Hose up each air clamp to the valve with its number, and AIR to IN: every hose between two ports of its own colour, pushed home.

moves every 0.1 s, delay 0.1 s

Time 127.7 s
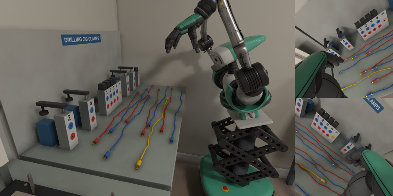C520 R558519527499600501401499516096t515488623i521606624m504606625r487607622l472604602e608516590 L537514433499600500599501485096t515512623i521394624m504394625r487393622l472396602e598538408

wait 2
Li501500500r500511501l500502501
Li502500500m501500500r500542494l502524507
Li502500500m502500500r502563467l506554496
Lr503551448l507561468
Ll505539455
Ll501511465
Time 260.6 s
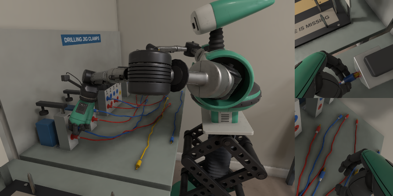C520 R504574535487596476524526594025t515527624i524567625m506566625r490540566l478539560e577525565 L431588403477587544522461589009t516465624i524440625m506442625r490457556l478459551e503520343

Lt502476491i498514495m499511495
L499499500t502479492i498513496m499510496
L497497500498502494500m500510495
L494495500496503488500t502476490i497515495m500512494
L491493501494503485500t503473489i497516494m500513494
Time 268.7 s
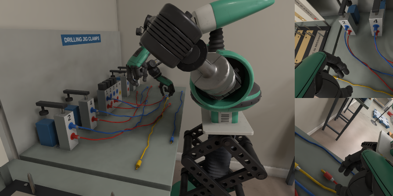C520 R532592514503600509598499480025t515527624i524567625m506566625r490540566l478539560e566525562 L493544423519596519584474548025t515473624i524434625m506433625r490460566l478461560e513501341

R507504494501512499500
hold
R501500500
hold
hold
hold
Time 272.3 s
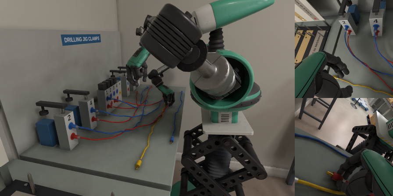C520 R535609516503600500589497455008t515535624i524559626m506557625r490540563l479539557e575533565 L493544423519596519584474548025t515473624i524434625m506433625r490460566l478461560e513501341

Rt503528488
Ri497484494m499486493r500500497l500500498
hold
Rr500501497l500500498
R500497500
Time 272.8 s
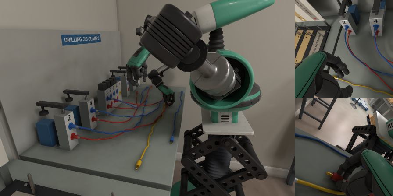C520 R535609516503600500589497455008t515535624i525558626m506556626r490540559l479540553e575533565 L493544423519596519584474548025t515473624i524434625m506433625r490460566l478461560e513501341

R500492500
R500485500t504529488r500501499l500501499
R500480500
R500484500
Ri496483493m499485492r499501499l500501499
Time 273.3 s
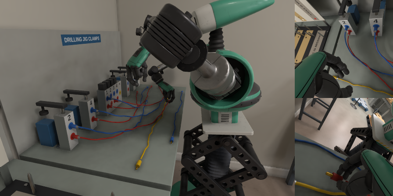C520 R535603517503600500589497455007t515535624i525558626m507557626r490541557l479541551e577532565 L493544423519596519584474548025t515473624i524434625m506433625r490460566l478461560e513501341

hold
hold
hold
R500505500
R500511500
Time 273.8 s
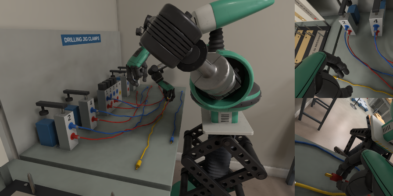C520 R535602517503600500589497455007t515535624i527557626m510556626r490542556l478542551e577532565 L493544423519596519584474548025t515473624i524434625m506433625r490460566l478461560e513501341

R500514500
R501513500
R501507500
R500502500
hold
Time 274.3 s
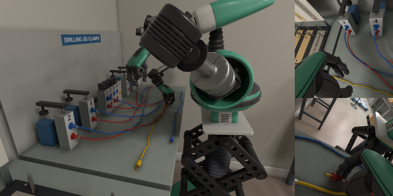C520 R535608517503600500589497455007t515534624i527557626m510556626r490542556l478542551e576533565 L493544423519596519584474548025t515473624i524434625m506433625r490460566l478461560e513501341

hold
Ri494485494r500501500
Rt502522492i496490496m496490495r500500502l500499501
Rt501505498i498500499m497500498r500498506l501499503
Rt500494500i499508500m498509500r500498505l501498507
Rt501492500i499508499m499510499r500499507l501499505
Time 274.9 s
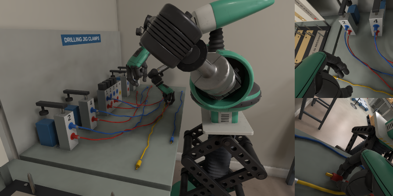C520 R535608517503600500589497455008t515534624i525559626m507557626r490542558l478541552e576533565 L493544423519596519584474548025t515473624i524434625m506433625r490460566l478461560e513501341

Rt500492500i499508499m499510500
Rt500496500i500503500m499504500r500500504l500500502
hold
Rm500499500l500500502
hold
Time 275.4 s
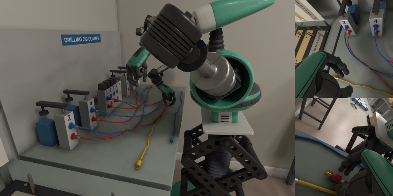C520 R535608517503600500589497455026t515526624i524567626m506567625r490540566l478539559e576533565 L493544423519596519584474548025t515473624i524434625m506433625r490460566l478461560e513501341

hold
R500502500
R500504500
hold
hold
hold
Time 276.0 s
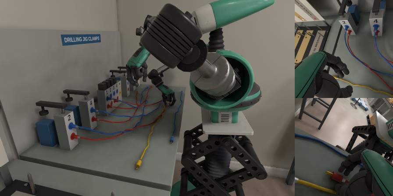C520 R535609517503600500589497455026t515526624i524567626m506567625r490540566l478540559e575534565 L493544423519596519584474548025t515473624i524434625m506433625r490460566l478461560e513501341

R500500500504496499500t500504500i500494500m500496500
R500501499507493497500e482495497
R500502499508491496500t500504500i500494499m500496500
R499502500508492496500t500504500i500494499m500496500
R500501500505495497500t500504500i500495500m500496500
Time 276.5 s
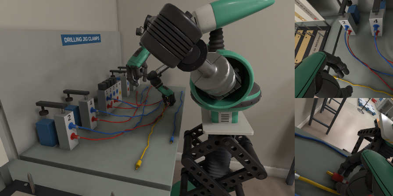C520 R535609517506599509593497464016t515530624i524561625m506563625r490540566l478540559e569532564 L493544423519596519584474548025t515473624i524434625m506433625r490460566l478461560e513501341

R500500500502498499500t500501500i499500500m500496500
Rt500499500m500496500
Ri499501500m500496501
Rm500495500
R500499500t500506499i500498500m500498499
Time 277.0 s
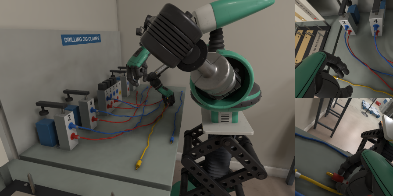C520 R535610517508599513594497466014t515530625i523560626m506557626r490540566l478540559e566532563 L493544423519596519584474548025t515473624i524434625m506433625r490460566l478461560e513501341

R500496500t502518494i499492497m500495496r500500497l501500498
R500492500t503527490i498488495m499491494
R500485500t502519493i499491496m500492495r500500497l501500497
R498479500t502519493m500491496r500500497
R489474501500496501500l500500498
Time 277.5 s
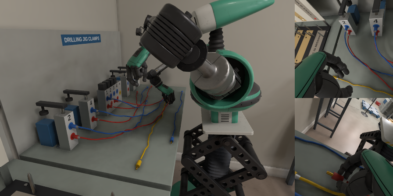C520 R535605517508599513594497466009t515534624i524559625m506557624r490540563l479540556e567531563 L493544423519596519584474548025t515473624i524434625m506433625r490460566l478461560e513501341

R478471503500491502500i498490497r500500497l500500498e488485496
R471475504501487503500e480484492 Le502497501
R469480504501484504500t502520493r500501497l500501498e478486491
R469484504501482505500t502521492i498489496m498490495l500501498
R469486505501481506500t502522492m498489495r500501497l500501498
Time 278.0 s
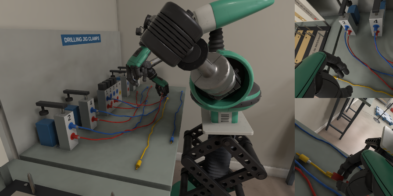C520 R522593519499599514599503486009t515534624i524559625m507557625r490541559l479540553e561525560 L493544423519596519584474548025t515473624i524434625m506433625r490460566l478461560e514500341

R469486505501481506500i498488496m499489495l500501498
R469486505501482505500
R468486505501482505500t503524490i498487495m500488494r500501499
R468486505501482506500e488489491
R469486505501481506500t503526490i498486495m499487494r500501499e489483489
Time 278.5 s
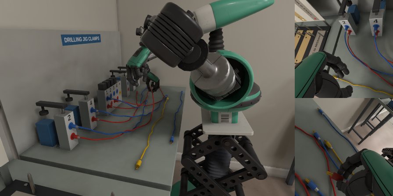C520 R505586521486598513597512520008t515535624i524559625m507557625r490542557l478542551e552520555 L493544423519596519584474548025t515473624i524434625m506433625r490460566l478461560e514500341

R469486504501481506500t503527489r499501499e491481489
R469487503501482506500i497486494m498486493
R469489499501482506500t503528488i496485494
R477498489501482505500
R485506479501482505500
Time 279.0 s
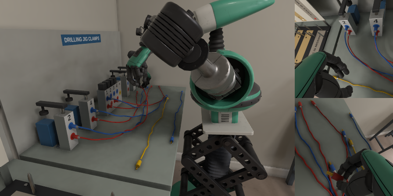C520 R488579521472596507584520551008t515535624i523559626m505557625r489543556l478542551e547514550 L493544423519596519584474548025t515473624i524434625m506433625r490460566l478461560e514500341

R492512472501481506500
R494515470501481506500t502520493i499488496m501489495
R494516469501482506500m501490495
R493516470501482505500
R491515471501482505500e486501488
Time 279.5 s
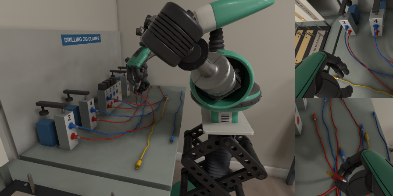C520 R483586505462593498560526576008t515534624i524559626m507557626r489543556l478542551e541514546 L493544423519596519584474548025t515473624i524434625m506433625r490460566l478461560e514500341

R488515472500482505500
R484516475500481506500t502523491i498487495m499488494
R479518480501482505500t502525490i498486495m499487494e487512491 Le501500500
R470517489501487504500t503528488i497485494m498486493e486514490
R463517498500492503500t503529488e486511488
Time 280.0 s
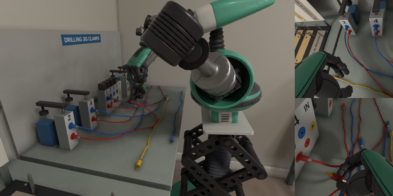C520 R475595492458589486530529591008t515534624i525558626m508557626r489543556l478542551e534517540 L493544423519596519584474548025t515473624i524434625m506433625r490460566l478461560e514500341

R464514505m498485492e489509490
R472510507i497485494
R485504505
R495500502
hold
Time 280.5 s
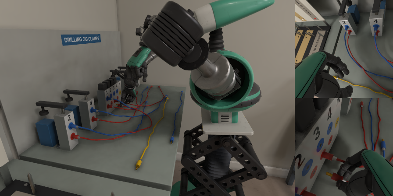C520 R461600493457589483525530592007t515535624i523558625m506557626r489543556l478542551e528522535 L493544423519596519584474548025t515473624i524434625m506433625r490460566l478461560e514500341

hold
hold
hold
R499501501
hold
hold
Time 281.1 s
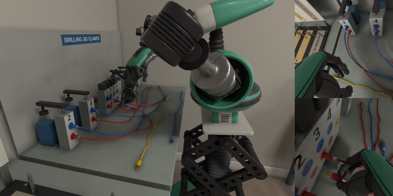C520 R461600493456588483525530592007t515535624i523558625m506557626r489543556l478542551e528522535 L493544423519596519584474548025t515473624i524434625m506433625r490460566l478461560e514500341

hold
R494496497
R489494495
R487495497
R489498500
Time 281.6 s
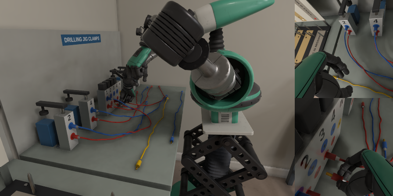C520 R459599492456588483525530592007t515535624i523558625m506557626r489543556l478542551e527522533 L493544423519596519584474548025t515473624i524434625m506433625r490460566l478461560e514500341

R491499502
R494500502
R496500502
R497500501
hold
